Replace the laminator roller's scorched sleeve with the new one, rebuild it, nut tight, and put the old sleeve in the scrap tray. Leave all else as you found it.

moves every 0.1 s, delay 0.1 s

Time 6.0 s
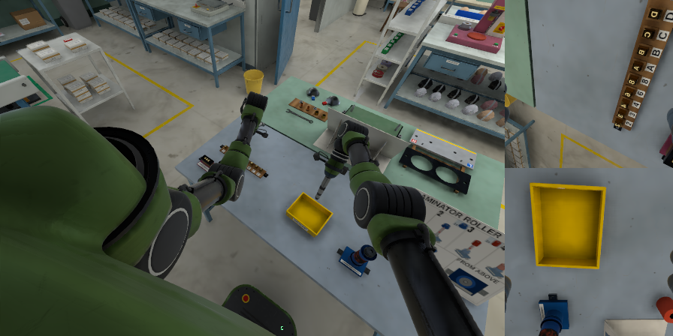C554 R581682360501600500559500581126t500427646i512571647m488571647e573599294 L507682427513587547445546430126t500573646i512429647m488429647e484634331

R542506488501518495500 L555498483511515497500t500488500i500512500m500512500
R551509484501522494500t500511499i500490499m500490499 L564498468515520495500t500489500i500511500m500511500
R558509481501525493500t500503500i500498500m500498500 L559500449518524494500t500489500i500511500m500511500
R560509478501527493500t500512501i500491501m500491501 L547502433519525494500t500489500i500511500m500511500
R561509475502529493500t500503500i500497500m500497500 L533503421517526495500t500489500i500511500m500511500
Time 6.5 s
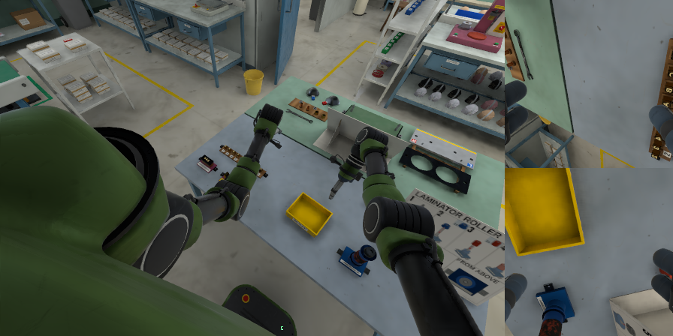C554 R602686355509600499581493558097t500443646i512557647m488557647e581609286 L529682411534575557433562459090t500554646i512447647m488447647e485645313

R560509473502529493500t500511501i500491501m500491501 L525504416515527496500t500489500i500511500m500511500
R559508471502530493500t500496499i500502499m500502499 L528504418512530498500t500498500i500502500m500502500
R558508469501531493500 L536504423511534501500t500489500i500509500m500509500
R557508467501532494500t500494499 L545503428510538503500t500500499i500500499m500500499
R556508464501532494500 L550503432510541505500t500490499i500508499m500508499
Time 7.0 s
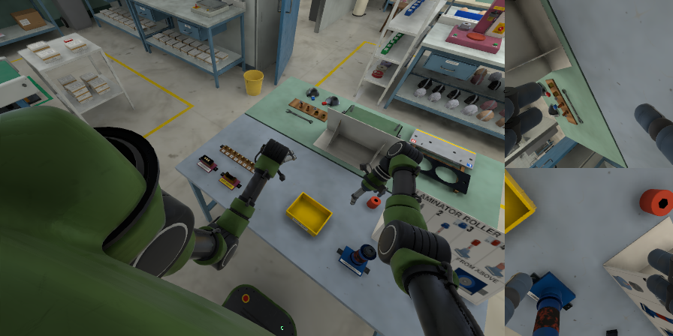C554 R624689346517599496596485523098t500442646i512557647m488557647e592619276 L542683384556566550425566498070t500544646i512456647m488456647e476656287

R554507460502533495500 L553502433510543507500t500501500i500501500m500501500
R551505457502533495500 L554502433510545508500
R548504453502534496500 L554501433511546510500t500503500
R545504451502535496500 L554501434512548511500i500499500m500499500
R543503449503536497500 L555501434513550512500
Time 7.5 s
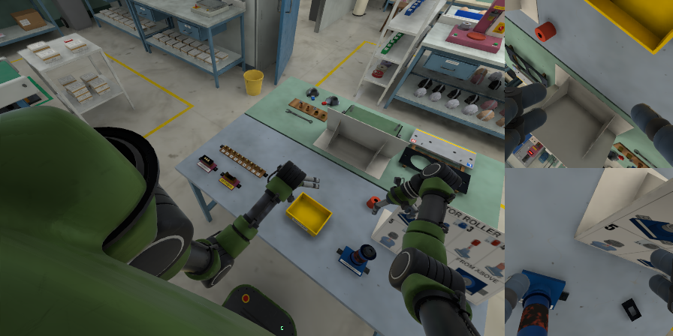C554 R646692327519598489594479472100t500441645i512558646m488558646e598629262 L567684354570570516436550558070t500544645i512457647m488457647e475657280

R541503447503537498500 L555501435514551513500
R538501445504538498500 L556501434515552514500
R534500442504539499500 L556501434517553516500
R530498440505540500500 L556501434518554517500
R526497437506541501500 L555500435519555518500
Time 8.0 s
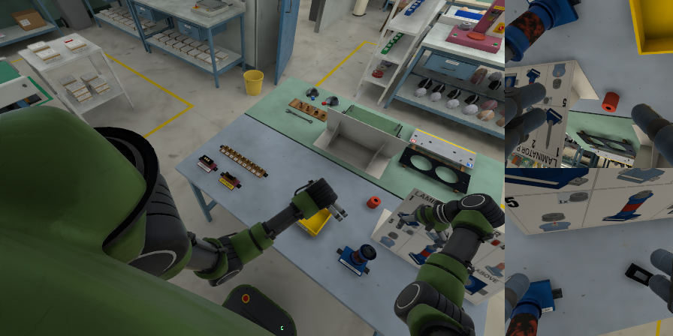C554 R661692304513598486566481427100t500441645i512558646m488558646e599639246 L589686327553584487487523596070t500544645i512457647m488457647e484655281

R522495436507542501500 L555500436520554520500
R518493436508543502500 L553499437520554521500
R514491438509543502500 L552500439520553523500
R510489441510542503500 L549499442520551523500
R506488447510538503500 L541499450517544522500
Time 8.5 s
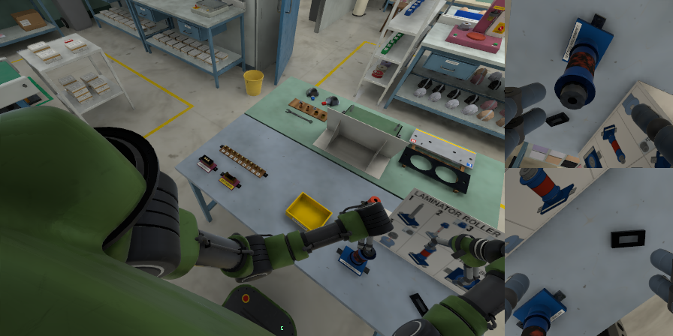C554 R667690282503600492519492402100t500441645i512558646m488558646e593648229 L608687305516598486548505588070t500544645i512457647m488457647e507647280

R503488455509532503500 L531499460514535519500
R500491470506521502500 L518499475509522512500
hold
R498497495501504500500 L502499496501504502500
hold
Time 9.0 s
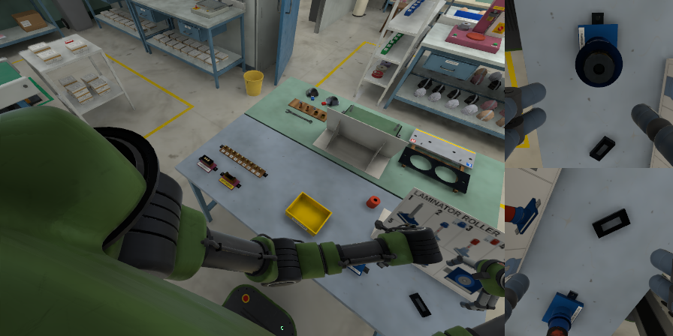C554 R668687271499600501490500401100t500441645i512558646m488558646e588651222 L616687295496600497572505569070t500544645i512457647m488457647e519640277

L499499500
hold
hold
hold
R498498499 L497498499
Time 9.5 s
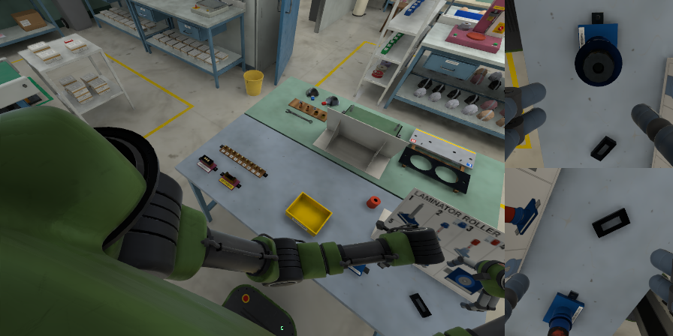C554 R668687271499600500490500401100t500441645i512558646m488558646e588651222 L616687295496600496572506569070t500544645i512457647m488457647e520640277

R497498499
hold
hold
hold
hold
L496508505500511501500t500491500i500508500m500508500
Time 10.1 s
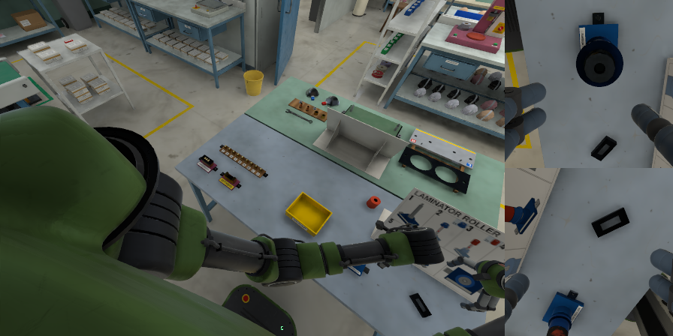C554 R668687270499600500490500401100t500441645i512558646m488558646e588651222 L616686295496600496572506569070t500544645i512457647m488457647e519640277

L494518510499522502500t500488500i500512500m500512500
L492527514499530502500t500488500i500512500m500512500
L493530514498531502500t500488500i500512500m500512500
L494531511499523501500t500488500i500512500m500512500
L496529507499514501500t500488500i500512500m500512500
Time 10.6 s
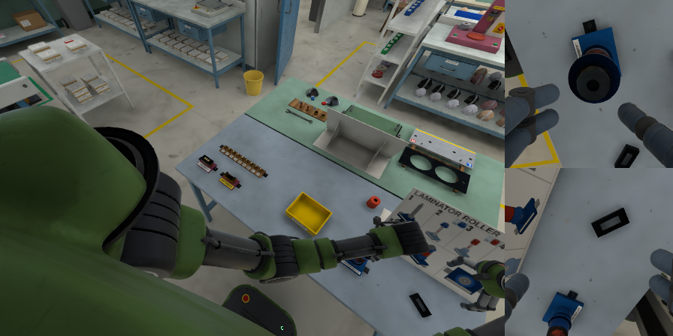C554 R668687270499600500490500401100t500441645i512558646m488558646e588651222 L614695299491600497590509543041t500529645i512471647m488471647e517642280

L498520503t500494499i500505499m500505499
L499510500t500499500i500503500m500503500
Lt500496499i500503499m500504499
Lt500489497i500509498m500509498
Lt500482493i500514495m500514495
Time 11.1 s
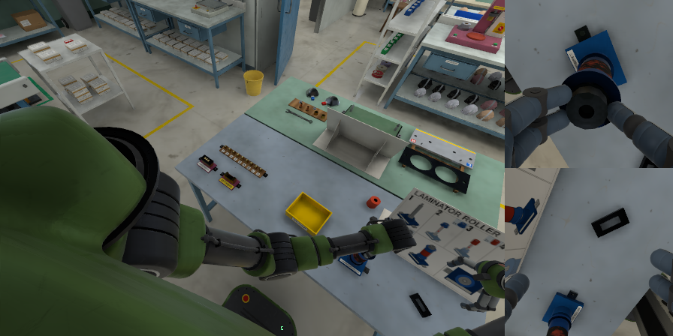C554 R668687270499600500490500401100t500441645i512558646m488558646e588651222 L614701300491600497593510535026t500522645i512479646m488479646e517641281

L498500500t500481492i500515495m500515495
Lt500482493
Lt500483494m500514496
L497500500500488500500t500478491i500518494m500518494
L497500500500465500500t500477490i500519493m500519493
L497500500500444500500
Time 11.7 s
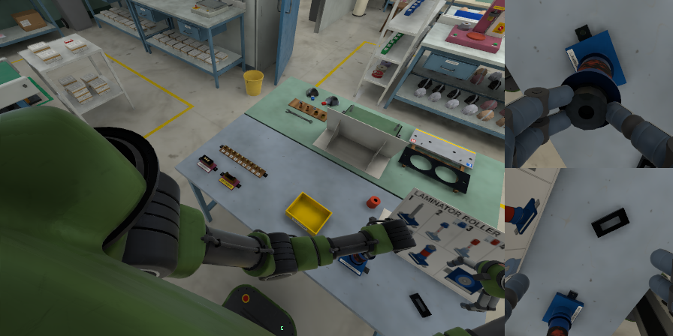C554 R668687270499600500490500401100t500441645i512558646m488558646e588651222 L614701300491599495584510553024t500521645i512480646m488480646e517641280

L497500500500431499500
L497500500501425499500
L497500500501423499500
L497499499501423500500
L497499499500423500500
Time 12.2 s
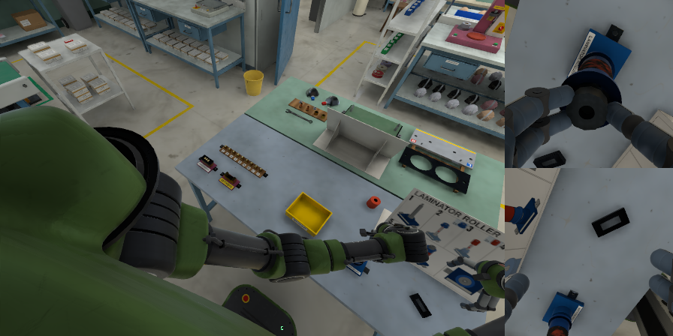C554 R668687270500600500490500401100t500441645i512558646m488558646e588651222 L614701300501599489499511599024t500521645i512480646m488480646e526635278

L497499499499423500500
L497499499498423500500
L497499498498423499500
L498499498499423499500
L498499498499423499500
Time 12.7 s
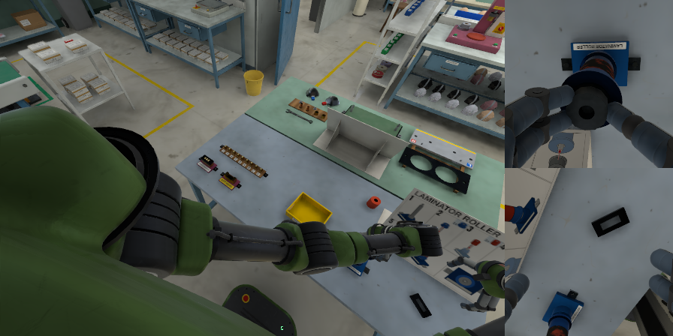C554 R668687270500600500490500401100t500441645i512558646m488558646e588651222 L614701300512599493419513557024t500521644i512480646m488480646e538622282

L499499498499423499500
L499499498499423499500
L500499498499423500500
L500499498499422500500
L501499499498422500500
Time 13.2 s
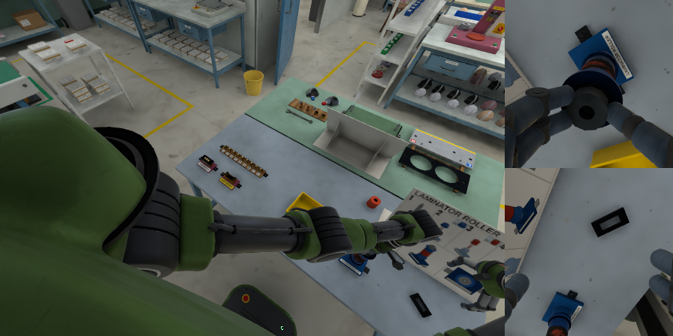C554 R669687270500600500490500401100t500441645i512558646m488558646e589651222 L613701300511599509416514448024t500521644i512480646m488480646e542616287

L501499499498422500500
L501499500497423500500
L501499500497423499500
L501499501497423499500
L501499501497423498500
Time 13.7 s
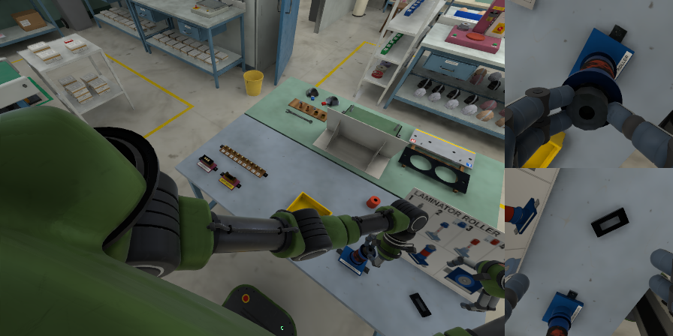C554 R668687271499600500490500401100t500441645i512558646m488558646e588651222 L613701300499599512504512401024t500521644i512480646m488480646e532627289

L501499501498422498500
L500499501499422498500
L500499502500423498500
L499499502500423498500
L499499502500423498500
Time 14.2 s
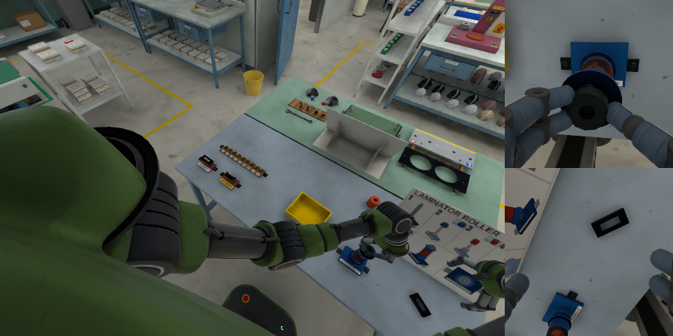C554 R668687271499600500490500401100t500441645i512558646m488558646e588651222 L613701300490599506584512446024t500521644i512480646m488480646e520639285

L499499502500435497500
L499499501500458497500
hold
hold
hold
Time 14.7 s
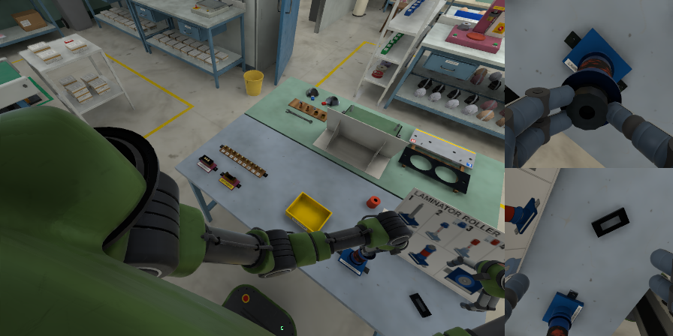C554 R668687270499600500490500401100t500441645i512558646m488558646e588651222 L614701300491600500600509501024t500521644i512480646m488480646e516642282

L499499501501499500500
hold
hold
L498499501500503500500t500482493i500514495m500514495
L498499500500509500500t500494498i500505499m500505499
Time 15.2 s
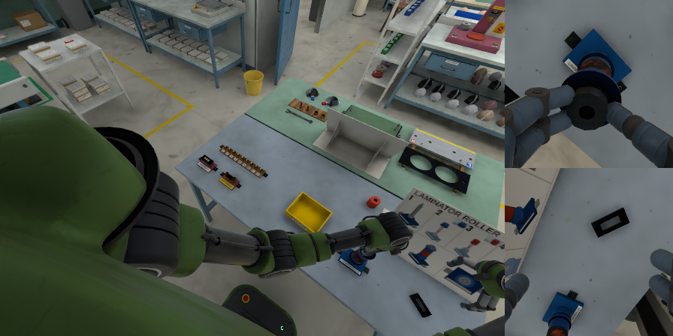C554 R668687270499600500490500401100t500441645i512558646m488558646e588651222 L614701300490600500600510501024t500521644i512480646m488480646e516642282

L498499500500528500500t500501500i500499500m500499500
L498499500500549500500t500502500i500498500m500498500
L498499500500565500500t500503500i500497500m500497500
L498499499500573500500i500496500m500497500
L499498498499575499500i500497500m500497500
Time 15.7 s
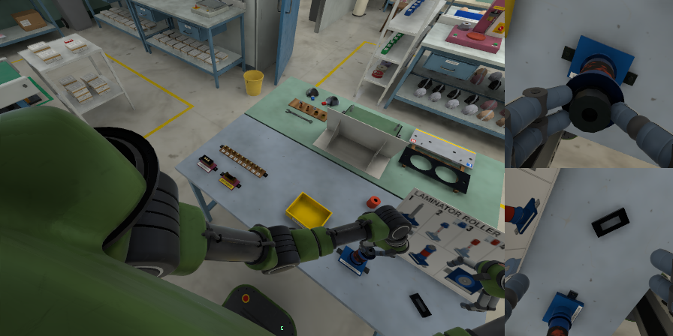C554 R668687270499600500490500401100t500441645i512558646m488558646e588651222 L613701300491599507581512442032t500526645i512477646m488477646e520639285

L499498498498576499500
L498498498499576500500
L498498498500576500500
L498498498501576500500
L498498498501575500500
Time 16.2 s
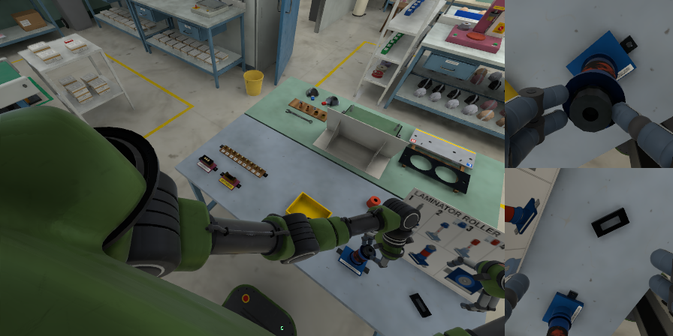C554 R668687270499600500490500401100t500441645i512558646m488558646e588651222 L613701300502599512489513401035t500527645i512475646m488475646e531628289

L497498499502575500500
L496498499502575500500t500499499
L496498500501576500500
L496498500501576501500t500498499
L497497500500576501500
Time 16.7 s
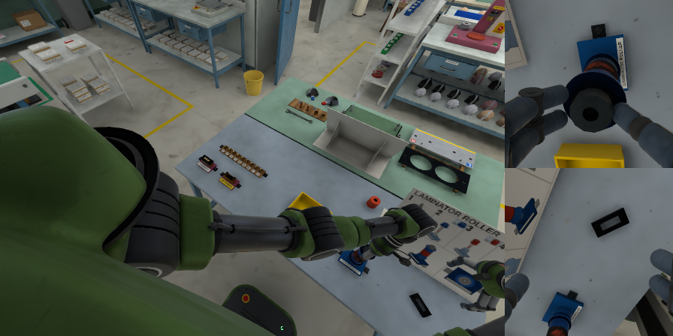C554 R668687270499600500490500401100t500441645i512558646m488558646e588651222 L613701300514599505406515470035t500527644i512475646m488475646e540617287

L497498500500575502500
L497498500501575502500t500498500
L497498500502576502500
L497498500502576502500t500498500
L498499500503576503500t500498500
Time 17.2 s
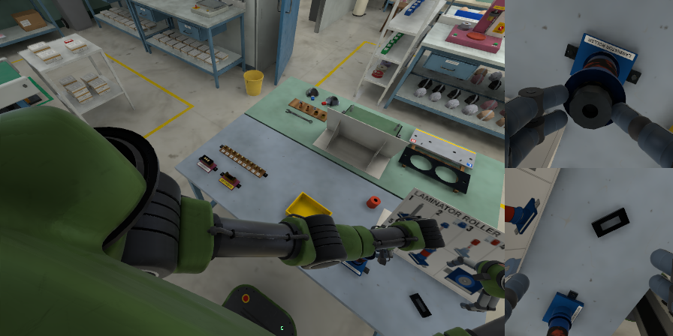C554 R668687270499600500490500401100t500441645i512558646m488558646e588651222 L613701300510599491427513567034t500526644i512475646m488475646e538622282

L498499500503576502500
L499499500504576501500
L498499500503576500500
L498499500502575500500
L498499500502575500500
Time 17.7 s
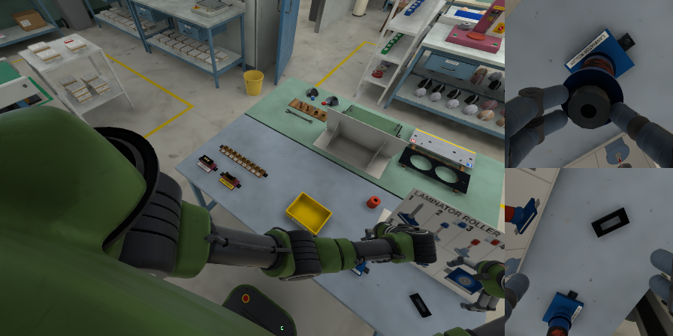C554 R668687270499600500490500401100t500441645i512558646m488558646e588651222 L613701300498599489512511599033t500525644i512475646m488475646e526634278

L499499500501575499500t500500501
L499499500501575499500
L499499500501572499500
L500499500501552498500
L500499501500530498500t500500499
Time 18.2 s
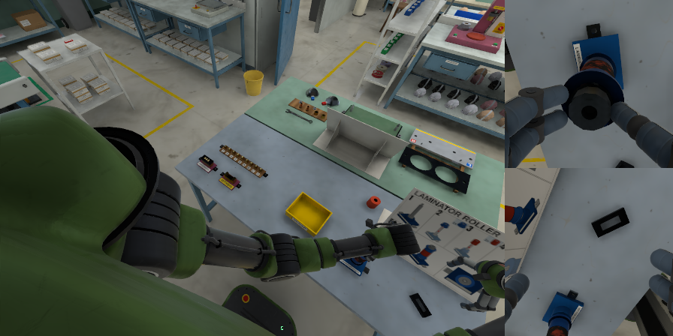C554 R668687270499600500490500401100t500441645i512558646m488558646e588651222 L614701300490599496589510545034t500526645i512475646m488475646e517641280

hold
Lt500501500i500499500m500498500
Li500498500
Lt500502501
hold
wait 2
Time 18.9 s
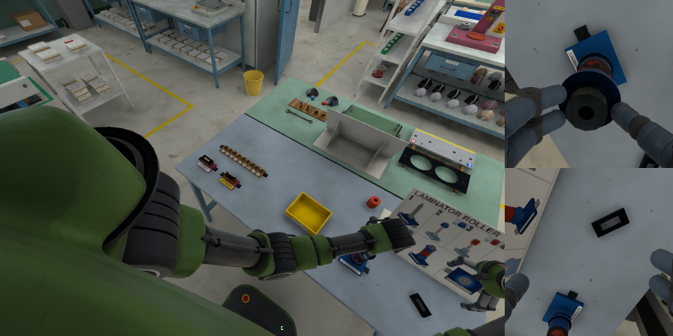C554 R668687270499600500490500401100t500441645i512558646m488558646e588651222 L614701300491600497593510535037t500528645i512473646m488473646e517642281

L498499500
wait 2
L498499500500498500500t500495500i500508500m500508500
L498499500501496500500i500510500m500510500
L498499499501493500500t500495500i500504500m500504500
L498499499501491500500t500500501i500505500m500499500
L499499500500487500500t500491497i500506498m500507498
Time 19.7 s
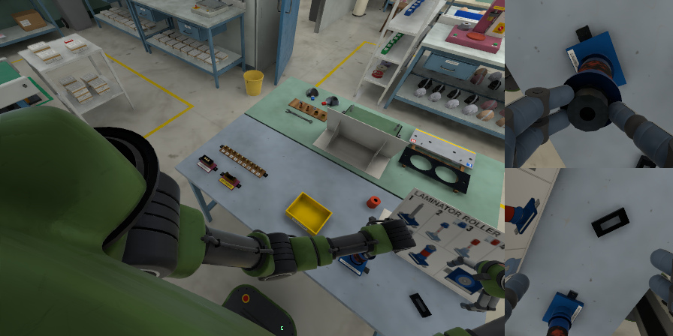C554 R668687270499600500490500401100t500441645i512558646m488558646e588651222 L614701300491600497590509542029t500525646i512480647m488478647e517642280

L498500500500481500500t500482493i500512496m500515495
L498500500500463500500t500482492i500512495
L497499500500444500500t500483494i500513496
L497499499500430499500t500482493m500515495
L498499500501423499500t500479492i500515495m500517495
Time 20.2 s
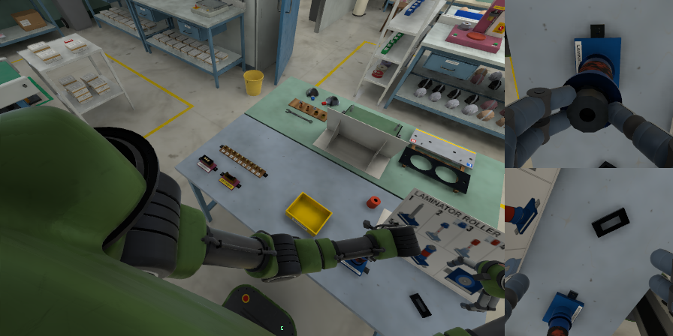C554 R668687270499600500490500401100t500441645i512558646m488558646e588651222 L613701300495599491547511588024t500522645i512481646m488480646e520639279

L498499499501421500500t500477490i500517493m500519493
L498498500501420500500t500475490i500518493m500519493
L498498500500420500500t500476490
L498498500499420499500
L498498500498421499500
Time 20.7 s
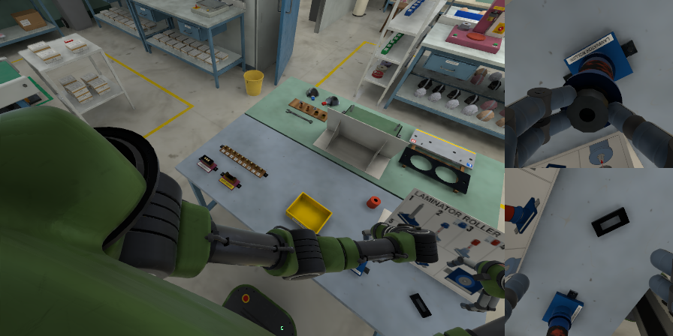C554 R668687270500600500490500401100t500441645i512558646m488558646e588651222 L613701300508599491444512582024t500522644i512482646m488480646e534628280

L498498500498421499500
L498498499499420499500
L499498499499420499500
L499498499499420499500
L499498499499420499500
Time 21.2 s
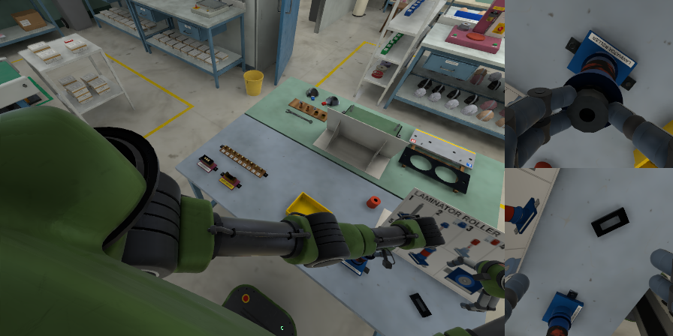C554 R668687270500600500490500401100t500441645i512558646m488558646e588651222 L613701300514599502401514498024t500522644i512482646m488480646e542617285

L499498500499420500500
L500498500498420500500
L500498500497420500500
L500498501497420500500
L499498501496420499500
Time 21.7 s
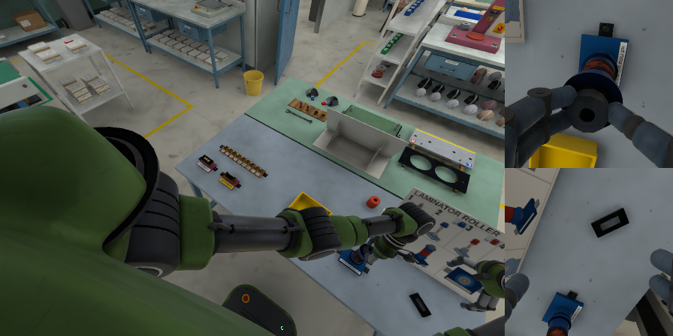C554 R668687271499600500490500401100t500441645i512558646m488558646e588651222 L613701300503599513467513407024t500522644i512482646m488480646e536623289

L499498501496420499500
L499498501497420498500
L499499501498420498500
L498499501499420498500
L498498501500420498500
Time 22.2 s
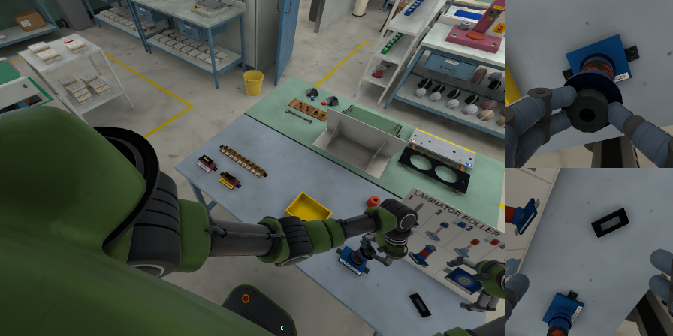C554 R668687270499600500490500401100t500441645i512558646m488558646e587651222 L613701300491599508568512428024t500522644i512482646m488480646e523636287

L498499501500420498500
L498499501500424497500
L498498500500444497500
hold
hold
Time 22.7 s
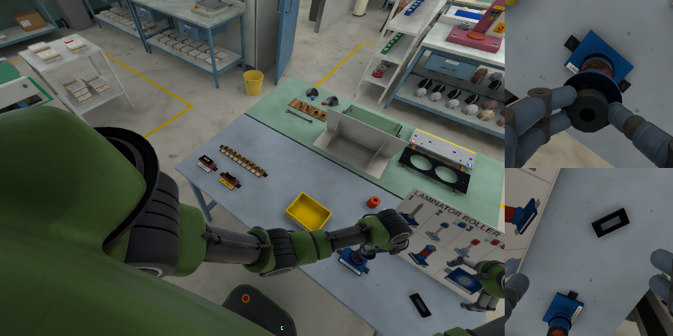C554 R668687270499600500490500401100t500441645i512558646m488558646e587651222 L613701300490599500599510498024t500522644i512482646m488480646e516642282

L498499499501496499500
hold
hold
hold
L498498499500503500500t500488496i500509497m500510497
L498498499500509500500t500499500i500501500m500501500
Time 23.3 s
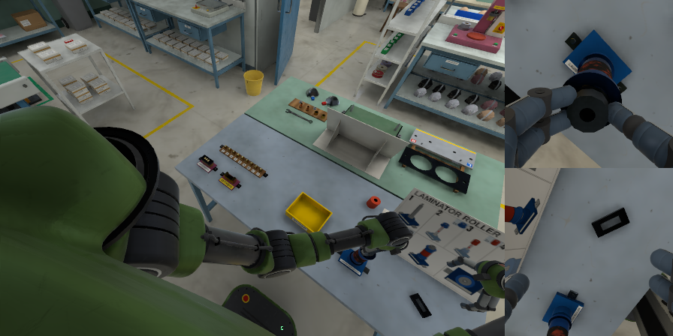C554 R668687270499600500490500401100t500441645i512558646m488558646e588651222 L613701300490600500600510501024t500522644i512482646m488480646e516642282

L498498499500529500500t500501500i500499500m500499500
L498498498500549500500t500502500i500497500m500497500
L498499498500565500500t500503500i500496500m500496500
L498499499500572500500
L499499499499575500500t500501499
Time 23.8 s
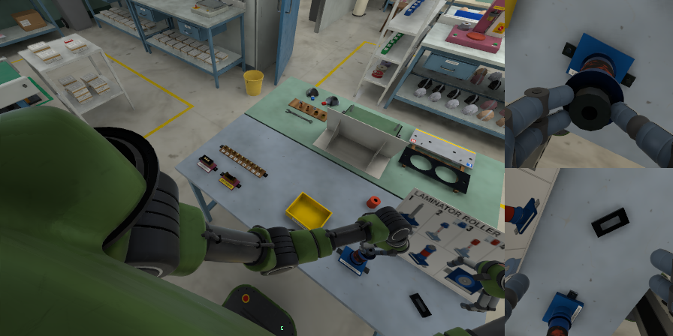C554 R668687270499600500490500401100t500441645i512558646m488558646e588651222 L613701300491599507581512442033t500527645i512477646m488476647e519639285

L499498500499576500500
L499498499499576500500
L499498498500576500500
L498498498500575500500
L497498498501575500500
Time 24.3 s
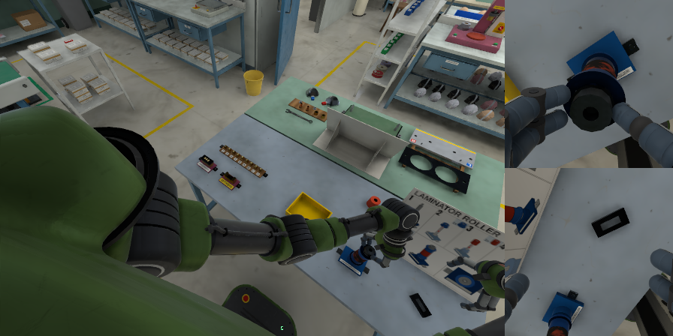C554 R668687270499600500490500401100t500441645i512558646m488558646e588651222 L613701300500599513500513401034t500528644i512477646m488476647e531628289

L496498499501575500500
L496498499501576500500
L496498499501576500500
L497498499501576501500
L497498500501575501500t500499501
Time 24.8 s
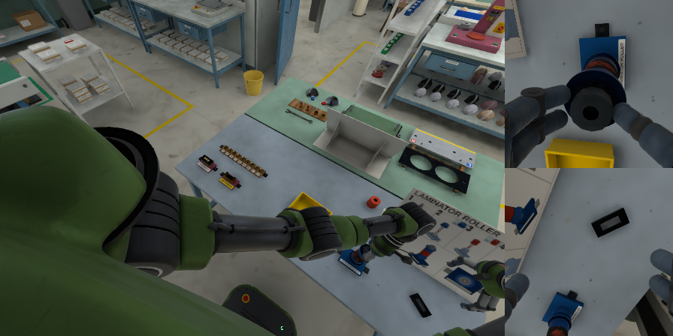C554 R668687270499600500490500401100t500441645i512558646m488558646e588651222 L613701300513599507414515451034t500528644i512477646m488475647e540618287

L497498500500575502500
L497498500501576502500
L497498500501576503500t500499500
L497498500502576503500
L497498500503576503500
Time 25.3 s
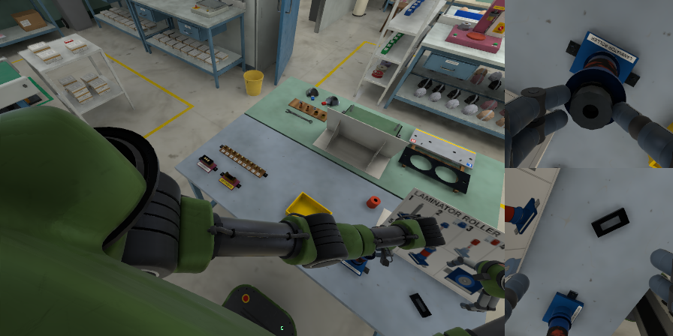C554 R668687270499600500490500401100t500441645i512558646m488558646e588651222 L613701300512599493415514550034t500527645i512477646m488475647e538621282

L497499500503575502500
L498499500503575501500i500497500m500498500
L498499500503575501500
L498499500502576500500t500501500m500498500
L498499500502576500500
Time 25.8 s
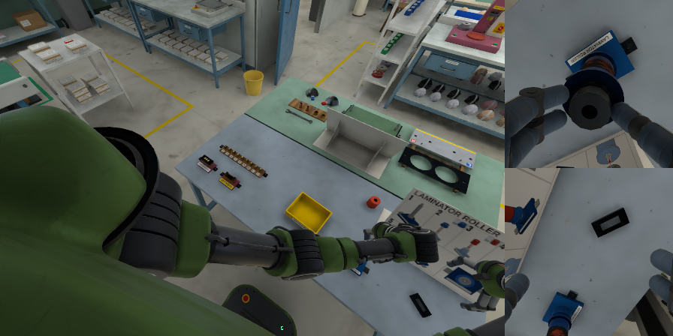C554 R668687270499600500490500401100t500441645i512558646m488558646e588651222 L613701300498599490511511599036t500527645i512474646m488474647e526634278

L498499501501576499500i500499500
L499499501501575499500
L499499501500571499500
L500499500501552498500
L500499501500530498500
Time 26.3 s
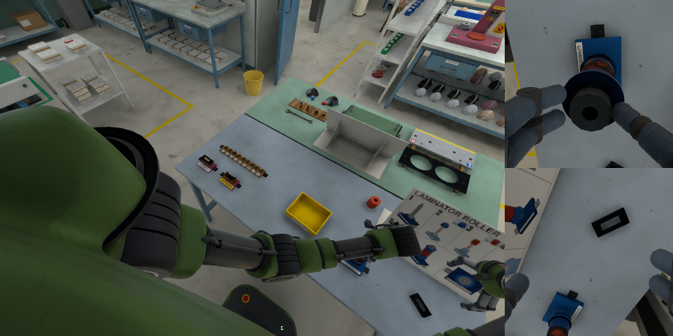C554 R668687270499600500490500401100t500441645i512558646m488558646e588651222 L613701300490599495585511551037t500528645i512473646m488473647e517641280

hold
hold
hold
hold
hold
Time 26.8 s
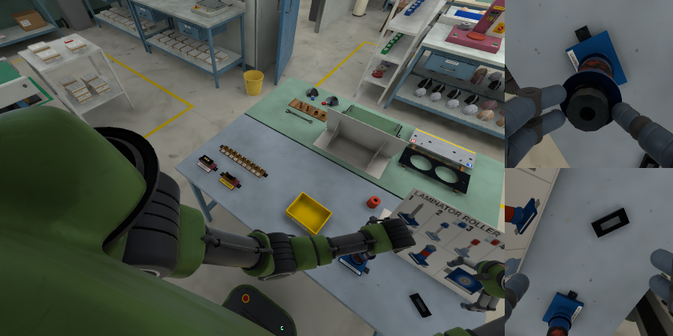C554 R668687270499600500490500401100t500441645i512558646m488558646e588651222 L613701300491600497593510535037t500528645i512473646m488473647e516642281

L499499500500498500500t500493500i500508500m500505500
L499499499500495500500t500490500i500510500
L499499499500493500500t500496500i500505500m500505500
L499499499500491500500t500502500i500501500m500505500
L498499499500487500500t500499500i500501500m500501500
L498499500500480500500t500489497i500509498m500507498
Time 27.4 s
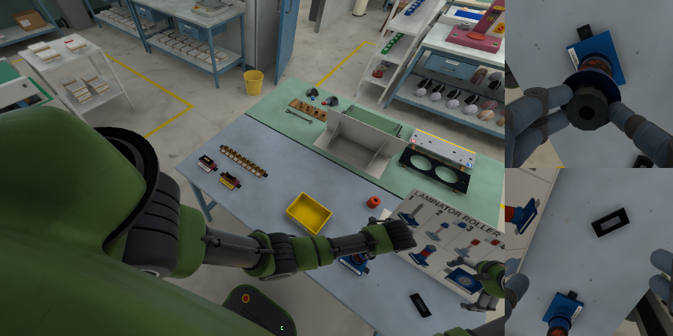C554 R668687270499600500490500401100t500441645i512558646m488558646e588651222 L614701300491600496588510546029t500524646i512478647m488478647e517641280

L498499500500463500500t500480493i500515495m500514495
L498499500500445500500i500515495
L497499500501431500500
L497499500501424500500t500481493i500515495m500513496
L497499500501421500500t500479492i500517494m500515495
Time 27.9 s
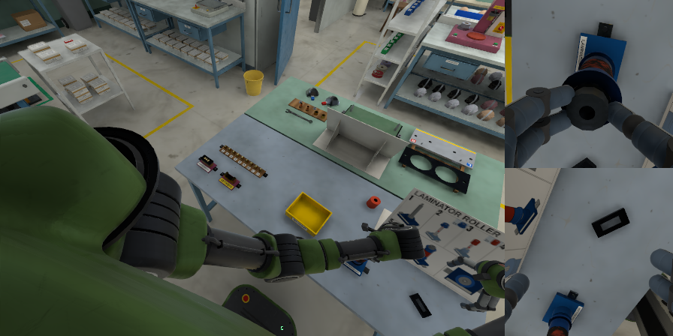C554 R668687270499600500490500401100t500441645i512558646m488558646e588651222 L613701300496599490538511592025t500522645i512480647m488480646e523637278

L497499499501420500500t500477490i500518493m500516494
L497499499500420500500
L497498499499420500500t500478491m500515495
L497498499498420499500
L497498498498420499500
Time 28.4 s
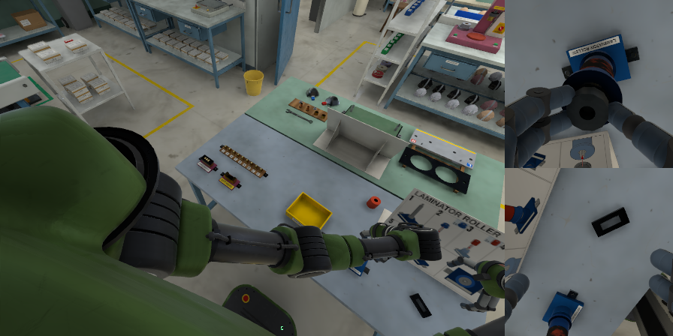C554 R668687270500600500490500401100t500441645i512558646m488558646e588651222 L614701300510599492427513567024t500522645i512480646m488481646e536625280

L498498498499420499500t500477490m500515494
L498498498499420499500
L499498498499420499500
L499498498499420499500
L500498498498420500500t500475490i500519493m500517494
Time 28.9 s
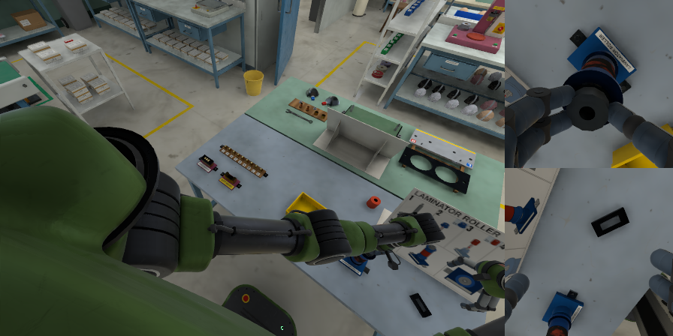C554 R668687270500600500490500401100t500441645i512558646m488558646e588651222 L613701300513599505404514476024t500522644i512481646m488481646e542616286

L501498498498420500500
L501498499497420500500i500520492
L501498499497420499500
L501498500496420499500
L501498500496420498500
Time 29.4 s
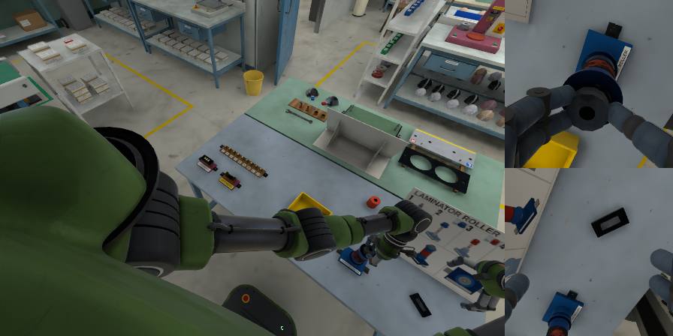C554 R668687270499600500490500401100t500441645i512558646m488558646e588651222 L613701300502599513478513403024t500522644i512480646m488481646e534625289

L501498501497420498500
L501498501498420498500
L500498501499420498500
L500498501500420497500
L500498501500420497500
